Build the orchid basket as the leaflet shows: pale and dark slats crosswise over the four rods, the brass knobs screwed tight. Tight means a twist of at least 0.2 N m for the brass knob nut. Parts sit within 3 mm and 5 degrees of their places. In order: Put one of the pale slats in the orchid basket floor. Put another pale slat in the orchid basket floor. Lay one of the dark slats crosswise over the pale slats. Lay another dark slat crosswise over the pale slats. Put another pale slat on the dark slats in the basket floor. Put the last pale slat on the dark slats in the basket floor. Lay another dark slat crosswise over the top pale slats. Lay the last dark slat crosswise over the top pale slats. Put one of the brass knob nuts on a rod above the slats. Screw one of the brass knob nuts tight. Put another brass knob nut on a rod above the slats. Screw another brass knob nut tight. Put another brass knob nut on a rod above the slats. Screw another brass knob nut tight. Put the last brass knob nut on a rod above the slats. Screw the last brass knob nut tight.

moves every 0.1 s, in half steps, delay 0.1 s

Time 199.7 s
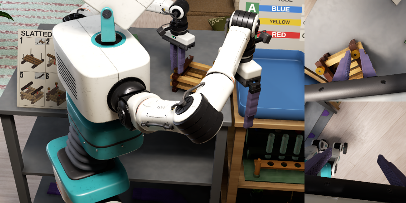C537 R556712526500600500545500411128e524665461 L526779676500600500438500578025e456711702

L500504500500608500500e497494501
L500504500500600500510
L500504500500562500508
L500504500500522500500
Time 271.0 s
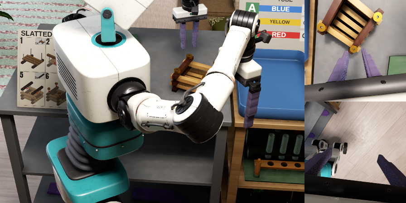C537 R556712526500600500545500411128e524665461 L538765703501600500404501472036e464709700

L430452498
L435472498
L454486498
L471494498
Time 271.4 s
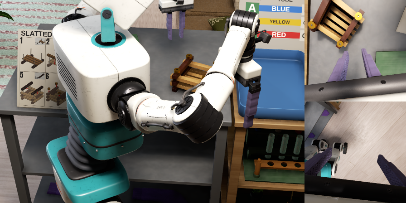C537 R556712526500600500545500411128e524665461 L524756703501600500404501471036e451705703

L485498499
hold
hold
hold
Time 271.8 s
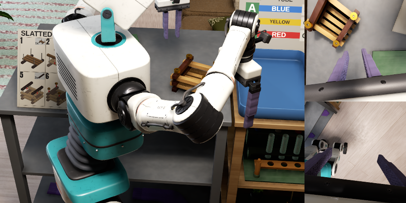C537 R556712526500600500545500411128e524665461 L521755702500600500404500471036e448705704

hold
hold
hold
hold
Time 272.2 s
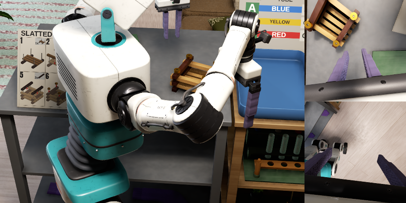C537 R556712526500600500545500411128e524665461 L521755702500600499404500471036e448705704

hold
hold
hold
hold
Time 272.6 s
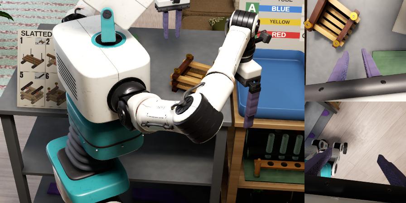C537 R556712526500600500545500411128e524665461 L521755702500600499404500471036e448705704

done
